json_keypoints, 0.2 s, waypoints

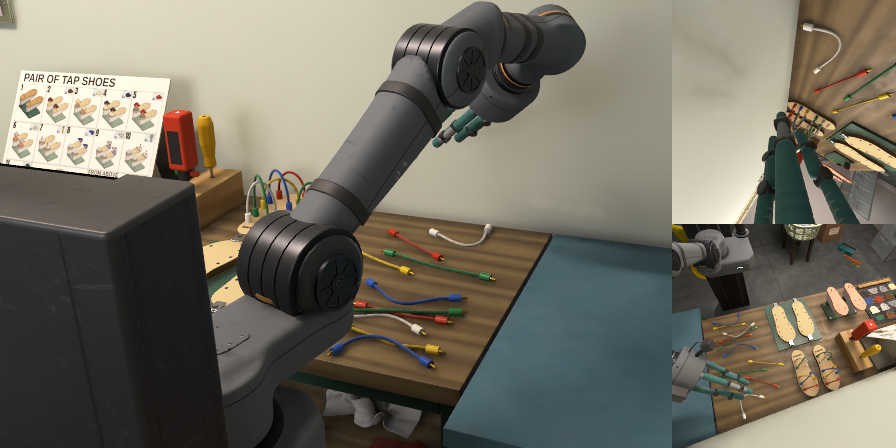R 794 3 207, 46 65 -61, -35 -50 -79, 36. Base. Camera -456 -423 598, 82 42 -39, 44 -90 -6
{"arm": {"points": [738.4, -74.9, 279.5, 803.5, 16.5, 228.7, 784.0, -11.2, 184.4]}, "base": [0.0, 0.0, 0.000]}

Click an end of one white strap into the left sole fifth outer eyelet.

{"arm": {"points": [738.4, -74.9, 270.3, 803.5, 16.5, 219.5, 784.0, -11.2, 175.2]}}
